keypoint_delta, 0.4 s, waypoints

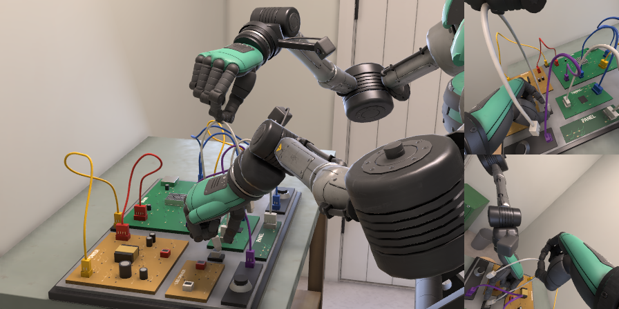R -23 273 935, -34 87 -36, -37 -47 -80, 0, tips 18 38 107, 20 51 108, 6 44 67, -10 41 59, -22 41 54. L -20 447 935, 7 93 36, 97 1 -23, 8, tips 16 -31 125, 15 -64 125, 6 -44 74, -10 -40 65, -21 -38 58. Base. Camera 514, 0 32 95, 100 0 0

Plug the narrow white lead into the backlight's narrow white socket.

R495490492t500504498i500496498m500500500r500500500l500500500 L494495491507499497492499501t500506499i500496500m500500500r500500500l500499502 B500500500
